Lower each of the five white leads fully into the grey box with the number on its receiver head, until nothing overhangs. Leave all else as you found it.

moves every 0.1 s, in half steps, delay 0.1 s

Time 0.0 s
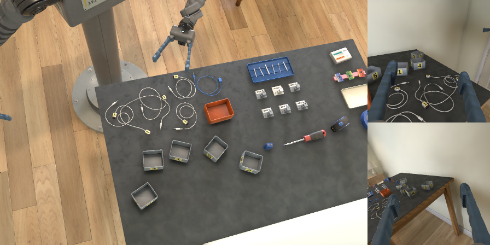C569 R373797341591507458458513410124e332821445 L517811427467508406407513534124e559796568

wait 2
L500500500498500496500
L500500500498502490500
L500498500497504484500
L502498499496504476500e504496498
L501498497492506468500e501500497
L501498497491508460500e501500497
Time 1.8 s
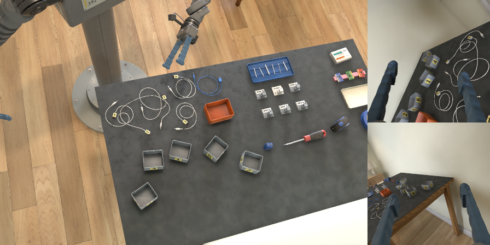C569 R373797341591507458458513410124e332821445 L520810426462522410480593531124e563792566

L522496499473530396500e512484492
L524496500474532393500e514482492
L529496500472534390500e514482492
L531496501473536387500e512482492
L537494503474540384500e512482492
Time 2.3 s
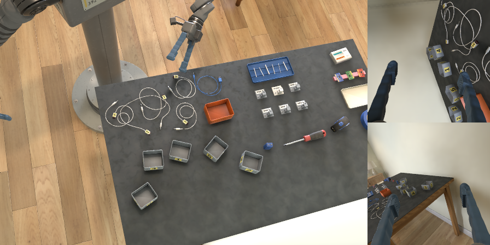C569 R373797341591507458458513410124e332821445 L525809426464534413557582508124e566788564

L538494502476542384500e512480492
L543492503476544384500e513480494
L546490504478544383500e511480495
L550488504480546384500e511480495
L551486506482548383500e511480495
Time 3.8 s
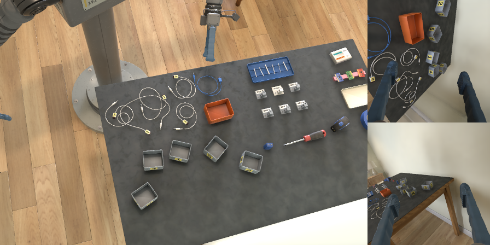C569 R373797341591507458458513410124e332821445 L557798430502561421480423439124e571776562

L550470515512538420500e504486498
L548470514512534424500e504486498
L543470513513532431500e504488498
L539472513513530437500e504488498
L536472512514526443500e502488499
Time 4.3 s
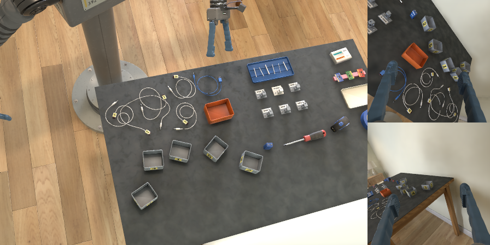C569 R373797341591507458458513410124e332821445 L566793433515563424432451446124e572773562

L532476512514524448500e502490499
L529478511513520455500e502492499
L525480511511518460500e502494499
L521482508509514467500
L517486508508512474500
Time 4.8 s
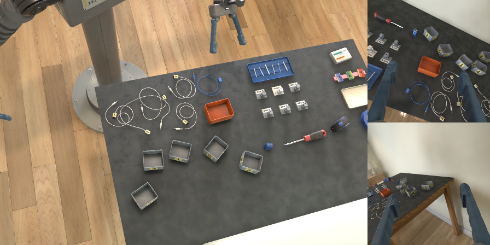C569 R373797341591507458458513410124e332821445 L573787436526562426410488458124e572771562

L511490506507508481500
L508494503
L504496500502502495500
hold
hold
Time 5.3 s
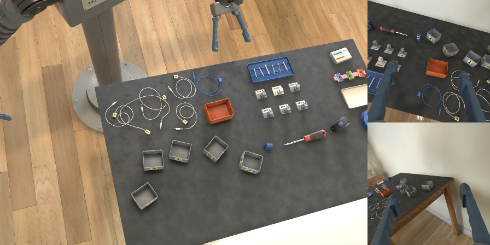C569 R373797341591507458458513410124e332821445 L575785436530562427407500462124e573770562

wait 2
R505500498
R515498493497498499500
R527494488497498497500
R542490481493496494500e510506482
R557488476492496493500e514508478
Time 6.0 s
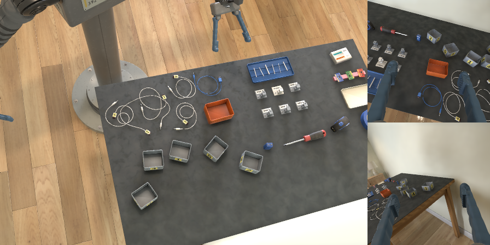C569 R377796340591505459459512410124e334822443 L575785436530562427407500462124e573770562

R573484472490496492500e516510473
R587478469489496490500e524514465
R602470467487494486500e528514459
R617462467484492485500e533514452
R628454468484492483500e535514447
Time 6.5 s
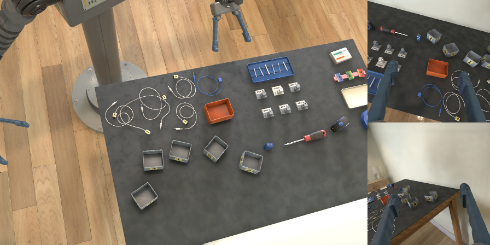C569 R396791333593494464464507407124e338824435 L575785436530562427407500462124e573770562

R641446471485492481500e540512442
R650436478484492479500e543510439
R658428486485492476500e547508435
R665418496487492475500e551506433
R668410507488492474500e554502430
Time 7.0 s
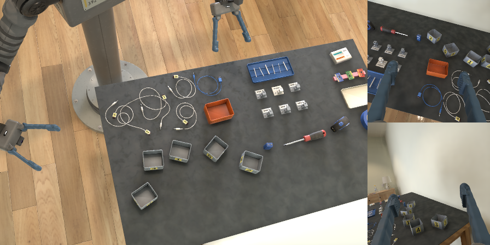C569 R424780328593478471470502405124e345825425 L575785436530562427407500462124e573771561

R671400519491490471500e559498427
R670396531493490470500e560492424
R668394542496490471500e562488424
R663396554499488474500e562482424
R659400566502488475500e562476424
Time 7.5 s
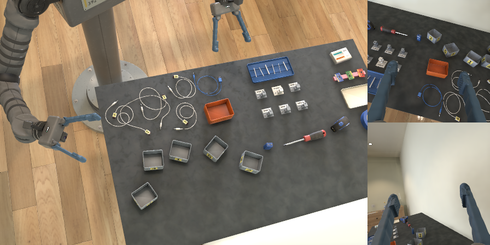C569 R463757335588457480479502402124e360824406 L575785436530562427407500462124e573771561

R653408576505488478500e560470424
R645420584508490483500e557464426
R635432590509490487500e556458429
R625446593512490492500
R617462594512492497500
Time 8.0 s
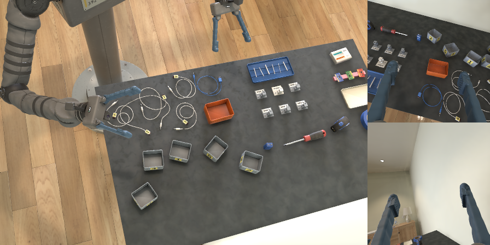C569 R493740352583447484487509401124e372816390 L575785436530562427407500462124e573771561

R608480594512494501500
R596496591511498506500
R585512587511500510500
R573528579509502516500e532434448
R564542570508504518500e529432452
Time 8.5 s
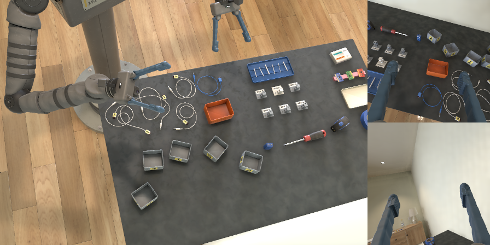C569 R514739370585451481488517402124e382805378 L575785436530562427407500462124e573771561

R551552560505506522500e523428454
R540558550504510523500e520428458
R527564540500512524500e516430462
R518568529498514525500e514434467
R507568521498514525500e509436472
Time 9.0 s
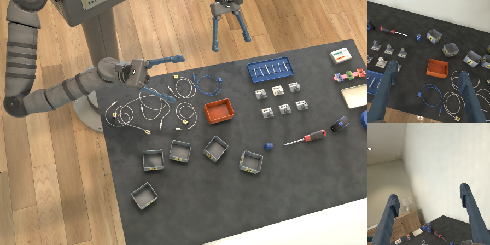C569 R522751381590465474479517404124e386791370 L575785436530562427407500462124e573770562

R500568511496516526500e508440474
R494564505495516524500e505444478
R488560499495516522500e505448482
R485552496494516520500e504454485
R481546493493514519500e503458488
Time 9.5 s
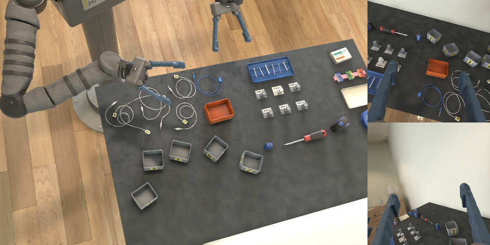C569 R521764382591478464465509407124e388780366 L575785436530562427407500462124e573770562

R482540490494514516500e502464490
R482534490495512513500e500470491
R485528491496510511500e501476493
R488520492495508509500e500482496
R490514493e498486496
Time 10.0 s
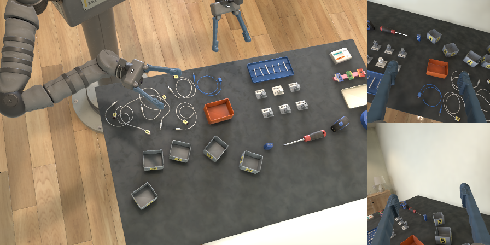C569 R517771380589485458457502410124e388774364 L575785436530562427407500462124e573770562

hold
hold
hold
hold
R502514504502500505460 L488500492500504500460
R504532505506500513460 L474500481500508500460
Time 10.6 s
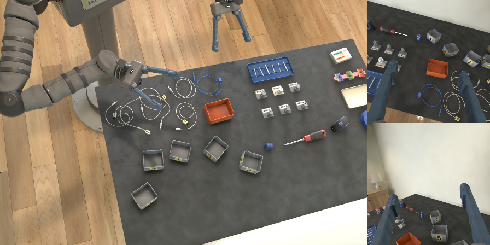C569 R516772380589486457456500410124e388773364 L575785436529562427407500463124e573771561

R508560507510498522460 L461500472500512500460
R511582510514498531460 L457500469500512500500
R514600511517498538460 L467500475500510500460
R515610513520498544460e529484496 L480500485500506500460
R515614513521498546460e535480495 L490500493500502500460
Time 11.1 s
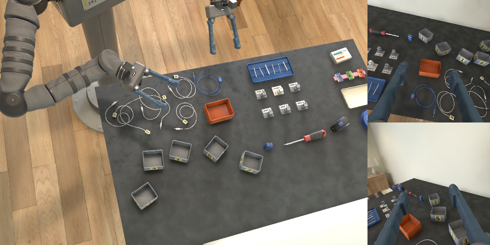C569 R518787381590507457457500410075e390773364 L568785431524562425405500469084e574775555

R515616513521498546463e540478495 L497500499500500500460
R514616516521498546500e545480497 L500500500500500500460
R514616516521496546500 L500500500500500500478
R512616517521496546500
R511616515521498546500
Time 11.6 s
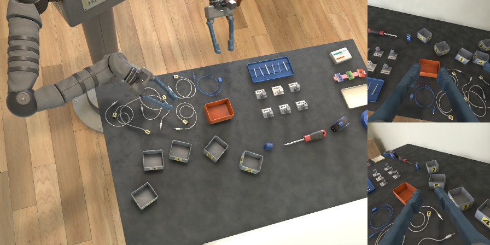C569 R522811385583541463459500409026e398770363 L567785431524562425405500469036e574776554

R511614515521498546500
R512612517521498546500
R510602513519498542500
R508588514516498536500
R506560508512498526500
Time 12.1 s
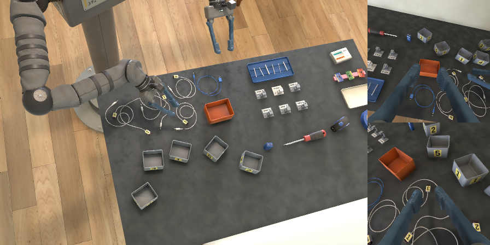C569 R524835388566569472461500408026e411767364 L567785431524562425405500469036e574776554

R502536505507498516500
R501516502
R500506500502500504500
hold
hold
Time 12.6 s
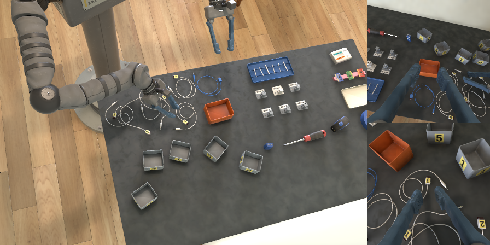C569 R525841388559577475461500408026e417766365 L567785431524562425405500469036e574776554

R512508497500504500500
R525518493500508500500
R546534486500514500500
R562544476500518500500
R567554474500518500500
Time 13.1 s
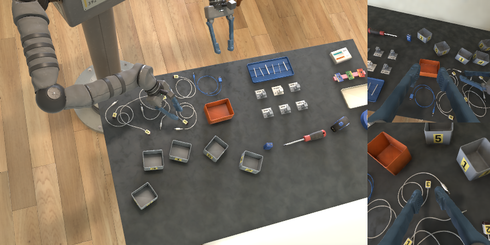C569 R529845387558577473457500410026e421768367 L567785431524562425405500469036e574776554

R564558476500516500500
R546552481
R529542487499506498500
R514526492
hold
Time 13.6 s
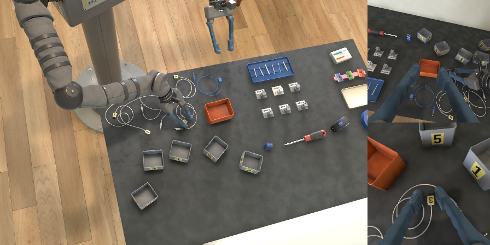C569 R540854383555577468449500414026e432775373 L567785431524562425405500469036e574776554

hold
R503516497
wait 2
R503514497498500501490
R503510497498500501490
R503508497500500500490
R503506497500500500500
R503506497500500500475
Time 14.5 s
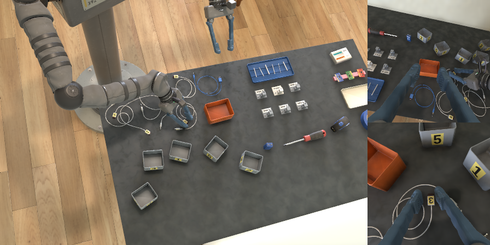C569 R540854383555577467449500414025e432775373 L567785431524562425405500469036e574776554

hold
hold
L502500499
hold
hold
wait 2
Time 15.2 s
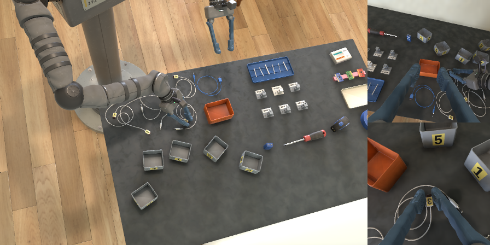C569 R541854383556577468449501414013e432775373 L567785431524562425405500469036e574776554

hold
R498488496498500501500
R498468496497500499500
R500430496496500495500
R502398499495498494500
R504372498493496490500
R507360497492494486500
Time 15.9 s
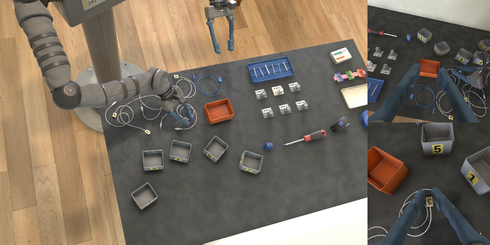C569 R541843382558574466449500414013e430768370 L567785431524562425405500469036e574776554

R509356496491494484500
R511354495489492481500
R512356497491490480500
R513354494490490478500
R513354494490490478500
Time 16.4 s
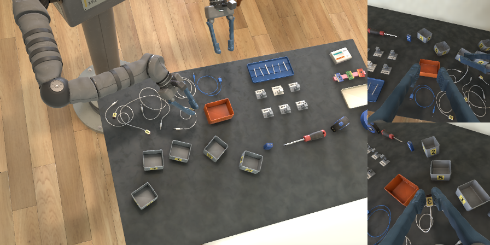C569 R543812381568564465454500411013e424754367 L568785431524562425405500470036e574776554

R513354494490490478500
R512354497490490478500 L497500497
R512354497490490478500 L492502493500502500500
R512354497491490480500 L476508476500508500500
R512354497491490480500 L459514457500514500500
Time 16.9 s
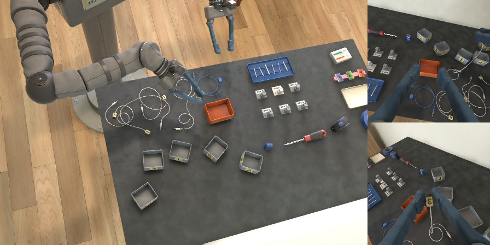C569 R545781381580550466461500408013e418743365 L567785430524562425405500470036e574777552

R509352496494490481500 L435524433502522499500
R507354497494492481500 L417530414503528501500e501564390
R504354498494492483500 L406534404503530501500e494566375
R502356499493494485500 L403534401503532501500e487560374
R500366500494494487500 L408532408503530501500e483548385
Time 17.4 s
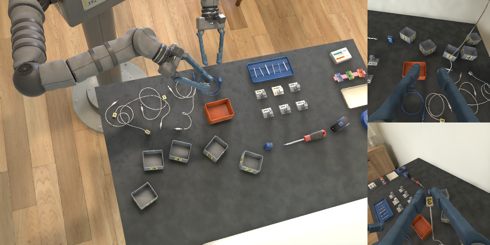C569 R547751380587537469467500406013e413731366 L552791415510563423401500487036e574789531

R501382502497494488500 L419526418502526499500e481538401
R501416502499496492500 L442520440502520499500e483526429
R501446502 L463512462
R500474500 L482506484500506500500
R500490500499500498500
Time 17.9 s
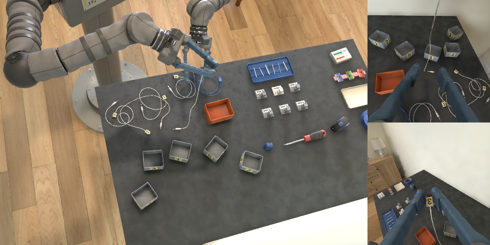C569 R547731380590531471469500405013e412723368 L538795401498564424400500502036e571794516

L497500499
hold
hold
hold
hold
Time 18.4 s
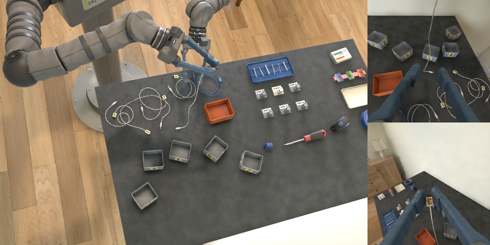C569 R547730380591531471469500405013e411723368 L538796400498564423400500503036e571794516

hold
hold
hold
hold
hold
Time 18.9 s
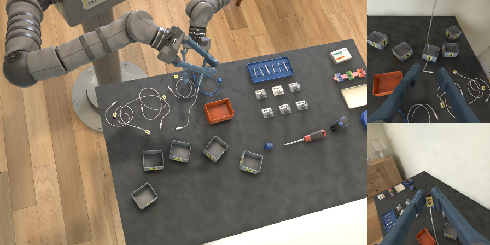C569 R547730380591531471469500405013e411723368 L538796400498564423400500503036e571794516

hold
hold
hold
hold
hold
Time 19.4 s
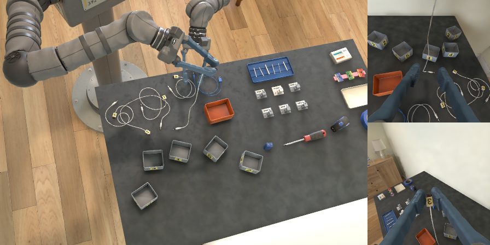C569 R547730380591531471469500405013e411723368 L538796400498564423400500503036e571794516

hold
hold
hold
hold
hold
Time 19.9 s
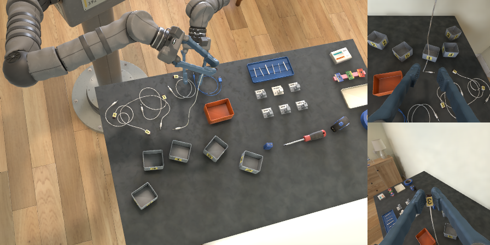C569 R547730380591531471469500405013e411723368 L538796400498564423400500503036e571794516

hold
hold
hold
hold
hold
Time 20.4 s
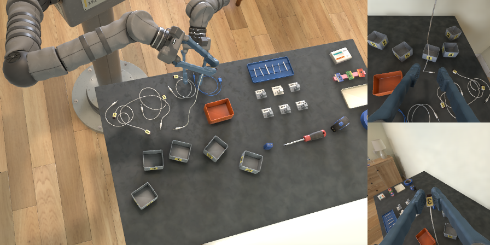C569 R547730380591531471469500405013e411723368 L538796400498564423400500503036e571794516

hold
hold
hold
hold
hold
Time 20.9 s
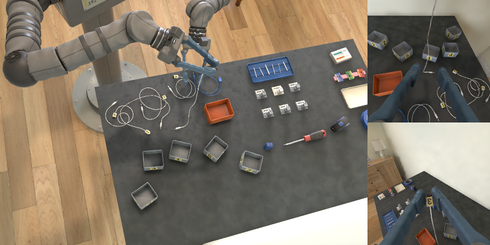C569 R547730380591531471469500405013e411723368 L538796400498564423400500503036e571794516

hold
hold
hold
hold
hold
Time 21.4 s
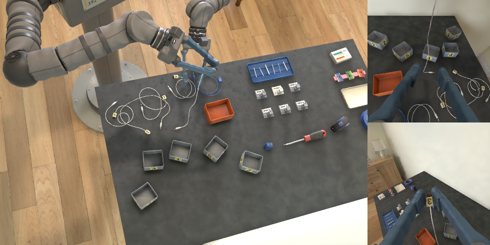C569 R547730380591531471469500405013e411723368 L538796400498564423400500503036e571794516

hold
hold
hold
hold
hold
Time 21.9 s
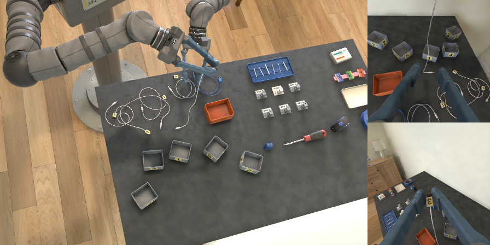C569 R547730380591531471469500405013e411723368 L538796400498564423400500503036e571794516

L501504488
L503510472
L504518446
L505522423
L504524412
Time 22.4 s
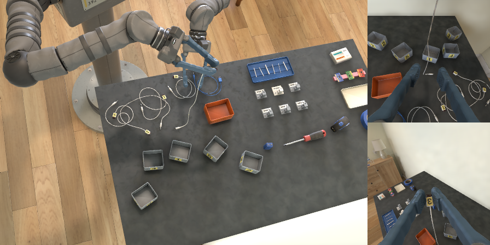C569 R547730380591531471469500405013e412723368 L538797395498564424400500503036e569796510

L505526414
L504520432
L504514454
L500506476
hold
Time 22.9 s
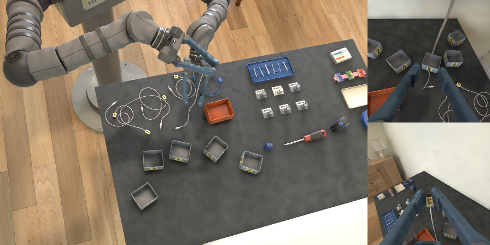C569 R547730380591531471469500405013e412723368 L539802380498565424400500503036e565798500

hold
L500500500500500500464
hold
hold
hold
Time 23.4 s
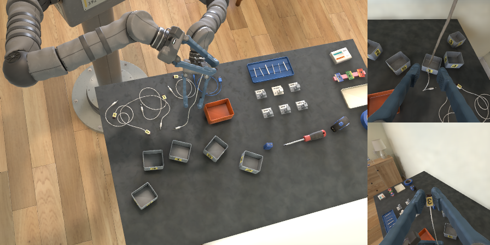C569 R547730380591531471469500405013e411723368 L539802379498564424400500503020e565798499

hold
hold
hold
hold
R502500499
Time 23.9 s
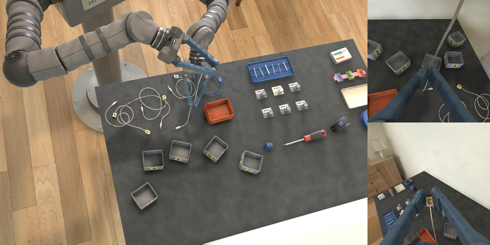C569 R547730380591531471469500405013e411723368 L539802379498564424400500503000e565798499

R503502492501498502500 L502494499e497506497
R504504479 L502486499498500501500e498502496
R506510449501494502500 L500466500496500500500
R508516422502492504500 L500446500493500499500
R512524391502488505500 L500424500491500500500
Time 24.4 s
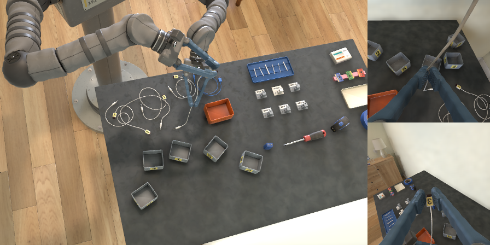C569 R548731377591532472471500404013e411724368 L539800379497564423400500503000e565798499

R513530378501486506500 L499412498489500500500
R513546378501486506500 L499404498487500501500
R509564388501486506500 L499402498487500501500e511464482
R505588405501486508500 L500402500487500501500e510464482
R504608421501484508500 L500402500489500500500e509462481
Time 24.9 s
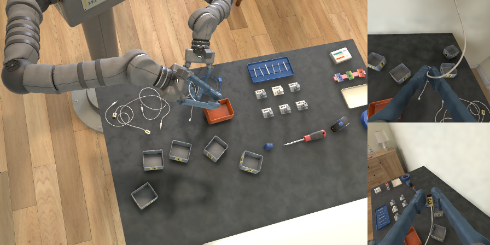C569 R550740352591537482481500402013e409733365 L539780379498557418400500503000e568789496

R501622445500486511500 L500402500489500500500
R499628470500488511500e506564493 L500404500489500500500
R496630502500492511500e499550494 L499408498487500501500
R493630527500496511500 L500416500489500500500
R489630549500498511500 L500438500491500500500
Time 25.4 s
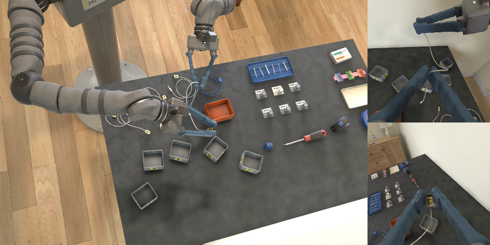C569 R550766343589544491490500401013e410746363 L539760379497550413400500503000e570781492

R487628563501500513500 L500458500
R485624575501500513500 L500480500
R484618582501500513500
R481616585500500511500
R481612583502500510523
